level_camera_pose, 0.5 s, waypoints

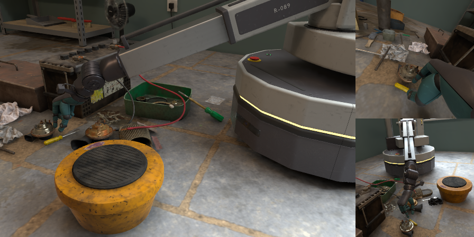R -384 464 848, -23 94 -25, -73 0 68, 6, tips 15 30 122, 15 66 123, 6 36 87, -9 31 78, -18 33 71. Camera 517, 1 45 89, 100 -3 0
R404616462477594475427500568006t500500500i500500500m500500500r500500500l500500500

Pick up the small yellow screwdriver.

R404624462477594475427500568006t499500500r500500499l501499500
